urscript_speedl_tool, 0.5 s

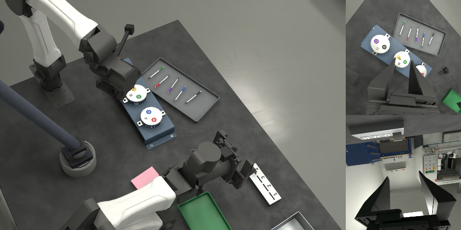R 245 1177 619, 81 25 54, -57 7 82, 75. L -58 1159 894, 31 90 31, 83 -10 -55, 38. Camera 1306, 4 84 54, 100 -5 0

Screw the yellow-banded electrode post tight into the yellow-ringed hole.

speedl(in_tool([0.000, 0.000, 0.000, 0.00, 0.00, 0.00]), a=5) # right
rq_move(0) # right
speedl(in_tool([0.006, -0.005, 0.008, 0.20, -0.55, -0.31]), a=5) # left
rq_move(127) # left
